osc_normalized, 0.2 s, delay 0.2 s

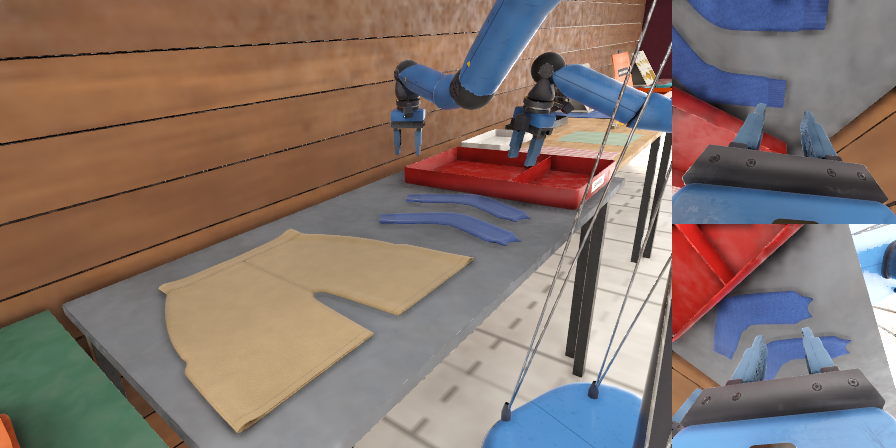R 358 -39 166, 20 6 -98, -98 8 -20, 50. L 649 116 167, 6 -1 -100, 72 70 3, 50. Base. Camera -447 906 458, 84 -40 -36, -46 -88 -8

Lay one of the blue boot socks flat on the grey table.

[-0.008, 0.042, -0.003, -0.002, -0.005, 0.010, -0.06, 0.000, 0.000, 0.000, 0.000, 0.000, 0.000, -0.07, 0.013, -0.038, -0.010]
